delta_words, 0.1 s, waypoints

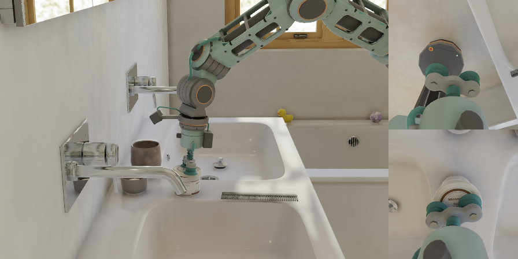R -19 451 1286, -10 100 -1, -16 0 99, 0. L 376 253 960, 0 100 0, -68 0 73, 40. Camera 507, 0 26 96, 100 1 0

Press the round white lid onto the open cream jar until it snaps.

R left 4 down 2 tipaway 0 L right 0
